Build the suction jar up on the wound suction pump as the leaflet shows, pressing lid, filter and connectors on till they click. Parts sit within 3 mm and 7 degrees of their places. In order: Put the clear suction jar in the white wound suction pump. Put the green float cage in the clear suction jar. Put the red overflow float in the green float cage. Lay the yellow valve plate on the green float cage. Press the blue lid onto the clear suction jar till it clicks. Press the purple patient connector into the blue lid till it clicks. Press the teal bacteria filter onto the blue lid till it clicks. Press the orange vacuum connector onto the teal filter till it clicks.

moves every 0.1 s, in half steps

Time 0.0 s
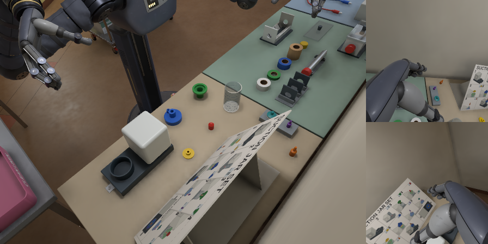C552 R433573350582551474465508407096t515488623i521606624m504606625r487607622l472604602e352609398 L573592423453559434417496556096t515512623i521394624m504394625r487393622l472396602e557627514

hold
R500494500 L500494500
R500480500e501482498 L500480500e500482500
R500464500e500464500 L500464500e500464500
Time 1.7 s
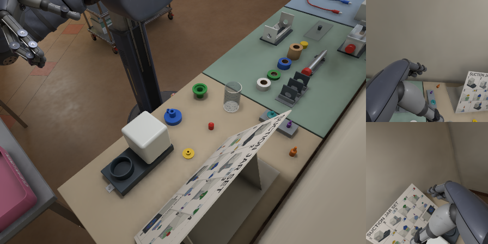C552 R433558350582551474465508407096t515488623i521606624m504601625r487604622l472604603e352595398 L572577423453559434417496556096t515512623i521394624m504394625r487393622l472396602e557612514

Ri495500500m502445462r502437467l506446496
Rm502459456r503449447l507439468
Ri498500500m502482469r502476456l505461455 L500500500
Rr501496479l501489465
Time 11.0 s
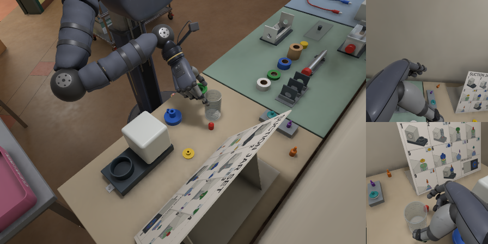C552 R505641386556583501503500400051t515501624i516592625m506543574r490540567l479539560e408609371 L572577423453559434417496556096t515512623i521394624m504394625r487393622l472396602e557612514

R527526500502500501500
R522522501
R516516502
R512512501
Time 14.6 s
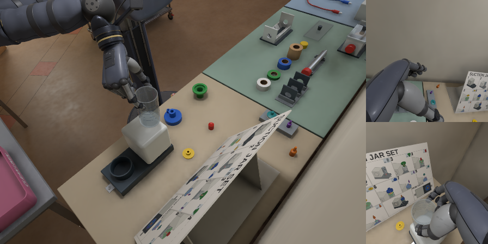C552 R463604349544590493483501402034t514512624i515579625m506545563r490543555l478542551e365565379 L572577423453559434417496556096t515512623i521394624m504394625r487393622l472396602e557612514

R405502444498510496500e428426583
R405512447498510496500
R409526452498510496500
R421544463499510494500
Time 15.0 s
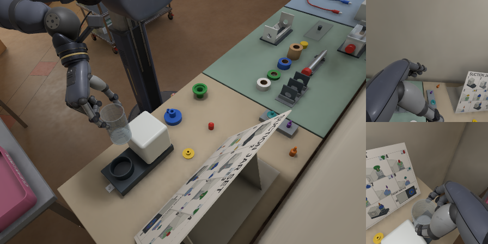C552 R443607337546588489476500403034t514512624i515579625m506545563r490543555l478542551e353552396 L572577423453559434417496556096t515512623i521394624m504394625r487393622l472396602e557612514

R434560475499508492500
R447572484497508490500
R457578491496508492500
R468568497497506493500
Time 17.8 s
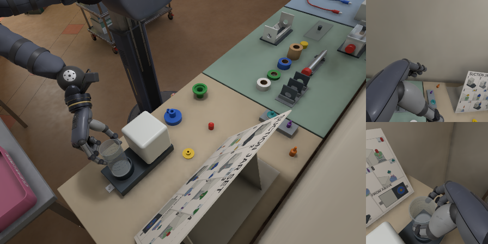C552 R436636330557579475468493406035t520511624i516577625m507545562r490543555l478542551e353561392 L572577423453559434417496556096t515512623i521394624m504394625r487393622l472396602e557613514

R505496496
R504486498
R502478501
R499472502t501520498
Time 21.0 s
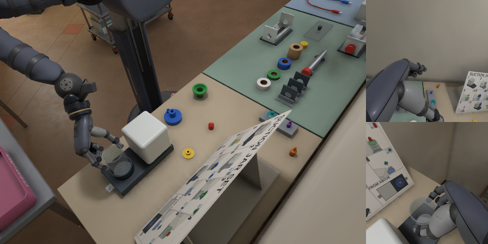C552 R436641330559579484469504405038t518509625i514580625m506545563r490543555l478542551e354561391 L572577423453559434417496556096t515512623i521394624m504394625r487393622l472396602e557612514

Rt501496500i500504500
Rt499490500i501512500m500499505r500498504l500498503
Rt498493500m500500506l500499503
Rt497496500m500500506r500498507l501498506
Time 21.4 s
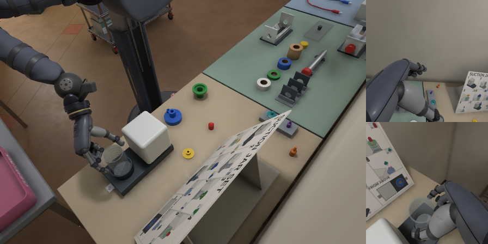C552 R436641330559579484469504405052t517501625i515591625m507544568r490541559l478541553e354561391 L572577423453559434417496556096t515512623i521394624m504394625r487393622l472396602e557612514

Rm500498505r500500504l501499503
R502498501m500499506r500500502l501498503
R500488500m500499506r500500502l501499503
R499476502m499501505
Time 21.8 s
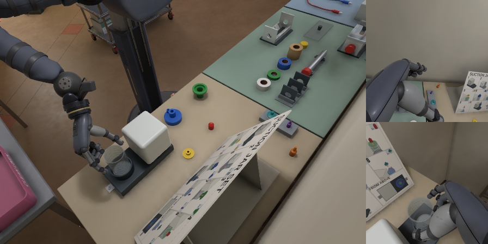C552 R436640330559580484469504405052t516501625i515592625m506543575r490541563l479539558e354561392 L573577422453559434417496556096t515512623i521394624m504394625r487393622l472396602e557612514

R506460509502498501500m500501501r500500502l500500502
R517448517502494504500r500500502
R536448528501490506500
R554458541500488507500m500500499r500499501
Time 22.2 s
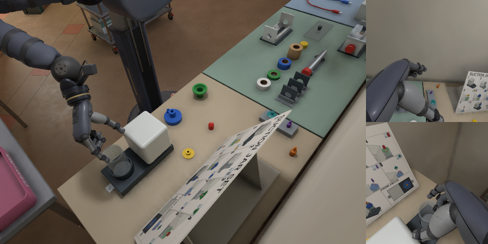C552 R441630335557581488473504404052t516501625i515592625m506544575r490541565l479539559e353558394 L572577423453559434417496556096t515512623i521394624m504394625r487393622l472396602e557612514

R572470554500486510500r500499501
R583480562502484511500t499500500
R589490569502484511500
R589496571500486510500
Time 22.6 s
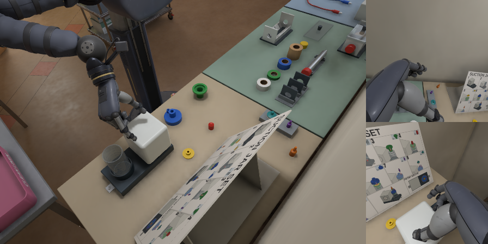C552 R458626348551586494484503401052t515501625i515592625m506544574r490540566l479539559e359563386 L572577423453559434417496556096t515512623i521394624m504394625r487393622l472396602e557612514

R587500575500486510500
R584504575500486507500
R579516579500488507500
R572530581499492504500
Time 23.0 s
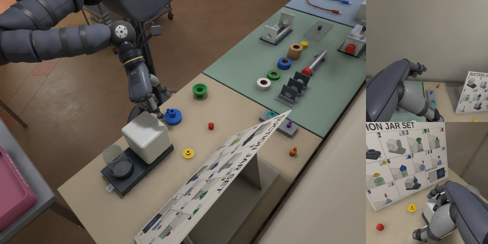C552 R475628365546589499493502400052t515501625i515592625m506544574r490540566l479539559e375576373 L572577423453559434417496556096t515512623i521394624m504394625r487393622l472396602e557612514

R563544584499494502500e596568458
R553554585500494500500e591568472
R544556586498494496500e585570485
R536558590499494494500e580574496
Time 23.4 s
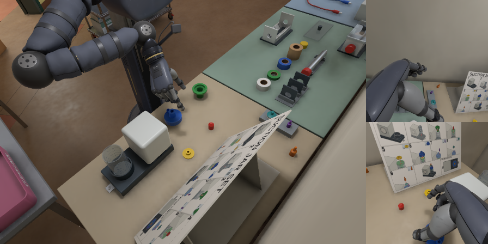C552 R486640383547588500497501400052t515501625i515592625m506544574r490540566l479539559e395591366 L573577423453559434417496556096t515512623i521394624m504394625r487393622l472396602e557612514

R527556596499494492500e573580508
R520552598500494490500e566580518
R514544594498494489500e559576525
R508534585498494489500e549568531
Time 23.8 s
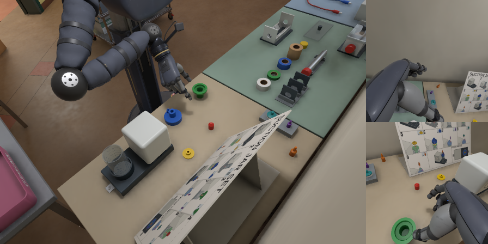C552 R491650404554584501501500400052t515501625i515592625m506544574r490540566l479539559e409608370 L573577423453559434417496556096t515512623i521394624m504394625r487393622l472396602e557612514

R503524564e537550524
R501514540501498496500
R502506518
hold
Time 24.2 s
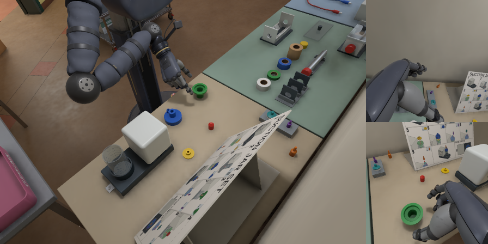C552 R491652411556583501503500400052t515501625i515592625m506544574r490540566l479539559e415615373 L573577423453559434417496556096t515512623i521394624m504394625r487393622l472396602e557612514

hold
hold
R504504501t500499500i500498500
R512512501t500505500i500493500m500500499r500500499
R522520501t500502500i500498500m499500500r500501500
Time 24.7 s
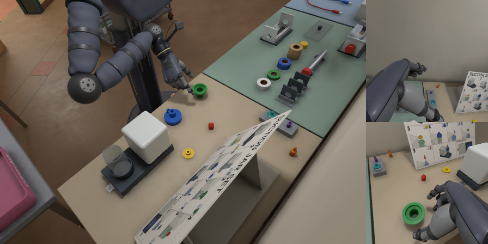C552 R493654411556583502503500400048t515503625i515588625m506544574r490540566l479539559e415616374 L572577423453559434417496556096t515512623i521394624m504394625r487393622l472396602e557612514

R527526500t500503500i500496500m500499500r500500499
R527526500t500500499i500503500m500500501r500500501
R522522501i500502500
R516516502
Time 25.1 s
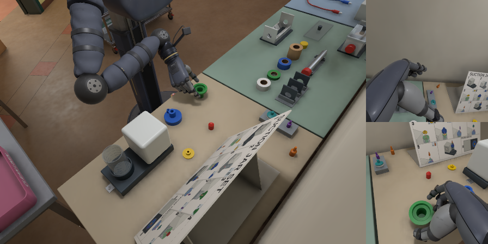C552 R498659411556583502503500400048t515504624i515590625m506544575r490540566l479539559e419619376 L573577423453559434417496556096t515512623i521394624m504394625r487393622l472396602e557612514

R512510501
R507504500
R503502500
hold
hold
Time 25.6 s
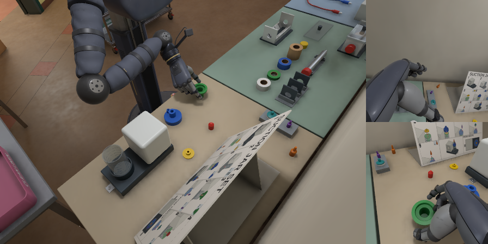C552 R499660411556583502503500400048t515503624i515590625m506544575r490540567l479539559e420619376 L573577423453559434417496556096t515512623i521394624m504394625r487393622l472396602e557612514

Rt500506500i500495500
Rt500507500
Ri500495500
Rt500506500i500495500
Ri500495500
Rt500504500i500495500
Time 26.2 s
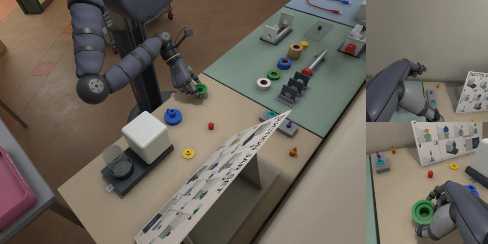C552 R499660411556583502503500400036t515512624i515582625m506544575r490540567l479539559e420619376 L573577423453559434417496556096t515512623i521394624m504394625r487393622l472396602e557612514

Rt500500501i500499500
Rt500505500i500494500m500500499r500500499
Rt501511499i501489499m500500497r500500497l501501498
Rt501515498i501486498
R500498500m500500497r500500497l501501497
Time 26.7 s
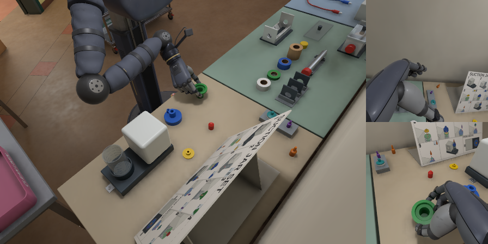C552 R499660411556583502503500400034t515513624i515580625m506544572r490540564l479539558e420619376 L573577423453559434417496556096t515512623i521394624m504394625r487393622l472396602e557612514

R500488500t501516498i502485498m500500497r500500497e508492496
R498476496m500500497r500500497l500500498
R495464479500500503500i501485498m500500497r500500497l500500498
R492456460500500507500m500500497r500500497l500500498
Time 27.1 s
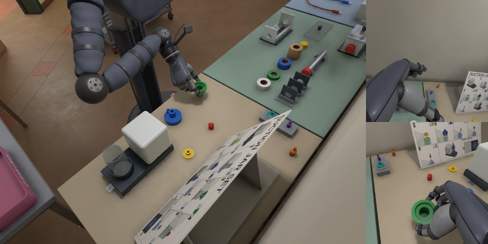C552 R499656410555583502503500400033t515514624i516580625m506544569r490540561l479540555e420617374 L573577423453559434417496556096t515512623i521394624m504394625r487393622l472396602e557612514

R487450436499502509500
R480448419499504512500m500500497r500501497l500501498e454432465
R474448413501506513500e447424467
R470446415499506514500m500500497l500501498
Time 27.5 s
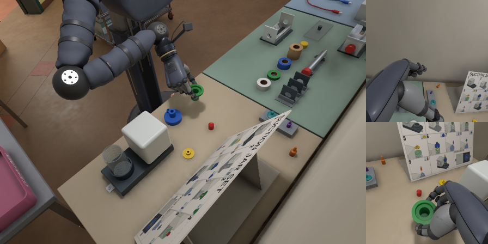C552 R495645394549587500500500400033t515514624i515580625m506544565r490541558l479541553e411603367 L573577423453559434417496556096t515512623i521394624m504394625r487393622l472396602e557612514

R466444417499508514500m500501498r499501499
R461442420501510513500
R456440424500510510500
R452438426500510507500r500501499l500501499
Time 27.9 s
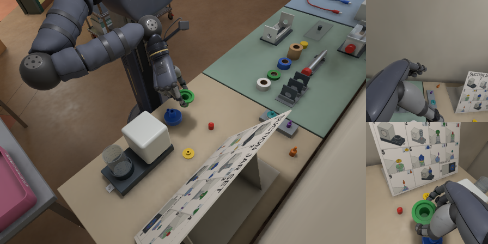C552 R486633376540592498494500400034t515514624i515580625m506545563r490542557l478541551e398590365 L573577423453559434417496556096t515512623i521394624m504394625r487393622l472396602e557612514

R445440429499510504500
R439446431500510503500
R432456434500508500500
R425464434498508496500
